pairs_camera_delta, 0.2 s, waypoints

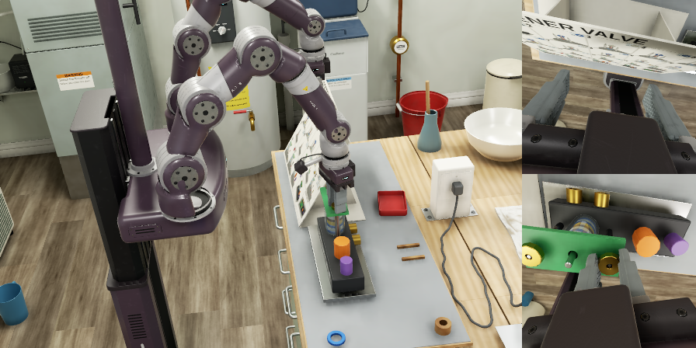R 191 76 1604, 9 83 55, 37 48 -79, 25. L 156 -220 1836, 9 84 54, 7 53 -84, 94. Base. Camera 1131, -9 -84 -54

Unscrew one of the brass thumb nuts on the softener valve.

R: position x=-1 y=+0 z=-1 rotation rx=-3.0 ry=-24.1 rz=-15.9 grip=-4 | L: position x=+0 y=+0 z=+0 rotation rx=-0.1 ry=-0.1 rz=+0.0 | base forward=+0 left=+0 turn_left=+0.0
